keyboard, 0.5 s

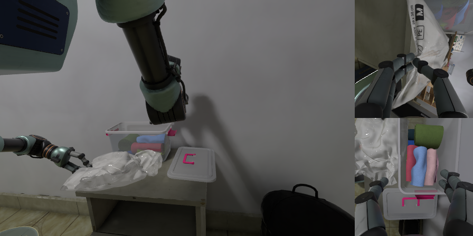R -109 171 771, -35 93 9, 12 -5 99, 108, tips 0 -63 146, 12 62 147, -12 62 147. L -408 357 680, 88 47 -3, 47 -88 -2, 0, tips 0 6 147, 12 -6 147, -12 -6 148. Base. Camera 388, -1 23 97, 100 6 0

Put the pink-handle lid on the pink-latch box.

R> d37 f2 s13 i7 q15 l3 x33 thumb 0 11 0 index 0 -19 -4 middle 0 -20 -6 L> a1 r4 z41 thumb 0 35 5 index 0 -29 4 middle 0 -30 3
